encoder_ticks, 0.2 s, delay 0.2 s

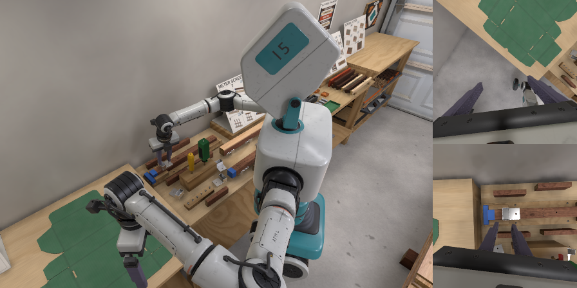R joints 82 12 -88 62 -110 84 -90, 611 -91 127, 20 -10 -97, -62 -78 -5, 36. L joints 4 110 14 105 114 -101 38, 346 455 358, 0 0 -100, 33 -94 0, 128. Torso joints 357. Base. Camera 63 718 1020, 25 -72 -64, -95 -32 -1
2982,2179,1045,2754,801,3002,1030,36,2091,3294,2205,3240,3341,897,2484,128,357,0,0,2048

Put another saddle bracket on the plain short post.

2978,2164,1105,2853,847,3103,1500,36,2091,3294,2205,3239,3340,897,2483,128,357,0,0,2048
